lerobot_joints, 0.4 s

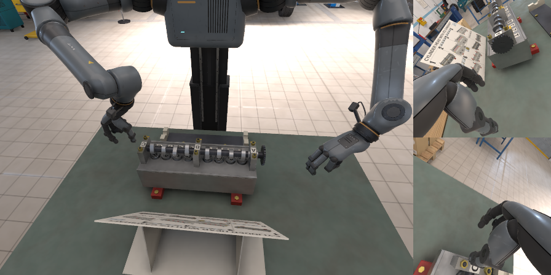R joints 63 70 -79 108 -109 93 -24, 443 -244 225, 5 21 -98, -20 -96 -21, 32, tips 17 13 123, 27 80 125, 6 44 75, -13 40 67. L joints 64 90 -115 85 -9 42 62, 469 409 182, -1 0 -100, -41 91 0, 72, tips 17 -2 124, 28 -91 125, 6 -91 125, -13 -40 66. Torso joints 837. Base. Camera 912 87 704, -72 -8 -69, -9 100 -2
{"right_j1.pos": 62.7, "right_j2.pos": 70.3, "right_j3.pos": -78.9, "right_j4.pos": 108.0, "right_j5.pos": -109.4, "right_j6.pos": 93.0, "right_j7.pos": -24.4, "right_grip.pos": 34, "right_thumb_x.pos": 16.7, "right_thumb_y.pos": 12.8, "right_thumb_z.pos": 123.4, "right_index_x.pos": 26.5, "right_index_y.pos": 79.7, "right_index_z.pos": 124.9, "right_middle_x.pos": 5.6, "right_middle_y.pos": 43.8, "right_middle_z.pos": 74.8, "right_ring_x.pos": -13.1, "right_ring_y.pos": 40.3, "right_ring_z.pos": 66.7, "left_j1.pos": 64.4, "left_j2.pos": 90.0, "left_j3.pos": -115.4, "left_j4.pos": 85.1, "left_j5.pos": -9.3, "left_j6.pos": 41.5, "left_j7.pos": 62.3, "left_grip.pos": 75, "left_thumb_x.pos": 16.6, "left_thumb_y.pos": -2.3, "left_thumb_z.pos": 123.7, "left_index_x.pos": 27.6, "left_index_y.pos": -91.4, "left_index_z.pos": 124.7, "left_middle_x.pos": 5.6, "left_middle_y.pos": -91.1, "left_middle_z.pos": 124.6, "left_ring_x.pos": -13.1, "left_ring_y.pos": -40.2, "left_ring_z.pos": 66.3, "t1.pos": 836.6, "forward.pos": 0.0, "left.pos": 0.0, "turn_left.pos": 0.0}

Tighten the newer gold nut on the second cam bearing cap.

{"right_j1.pos": 68.0, "right_j2.pos": 69.4, "right_j3.pos": -83.2, "right_j4.pos": 117.1, "right_j5.pos": -117.6, "right_j6.pos": 83.5, "right_j7.pos": -52.7, "right_grip.pos": 34, "right_thumb_x.pos": 16.8, "right_thumb_y.pos": 12.4, "right_thumb_z.pos": 123.4, "right_index_x.pos": 26.3, "right_index_y.pos": 79.9, "right_index_z.pos": 124.9, "right_middle_x.pos": 5.6, "right_middle_y.pos": 43.8, "right_middle_z.pos": 74.9, "right_ring_x.pos": -13.1, "right_ring_y.pos": 40.3, "right_ring_z.pos": 66.9, "left_j1.pos": 64.5, "left_j2.pos": 89.9, "left_j3.pos": -115.6, "left_j4.pos": 85.0, "left_j5.pos": -9.1, "left_j6.pos": 41.5, "left_j7.pos": 62.1, "left_grip.pos": 75, "left_thumb_x.pos": 16.9, "left_thumb_y.pos": -3.0, "left_thumb_z.pos": 123.7, "left_index_x.pos": 27.6, "left_index_y.pos": -91.1, "left_index_z.pos": 124.6, "left_middle_x.pos": 5.6, "left_middle_y.pos": -90.4, "left_middle_z.pos": 124.6, "left_ring_x.pos": -13.2, "left_ring_y.pos": -40.2, "left_ring_z.pos": 65.9, "t1.pos": 837.0, "forward.pos": 0.0, "left.pos": 0.0, "turn_left.pos": 0.0}
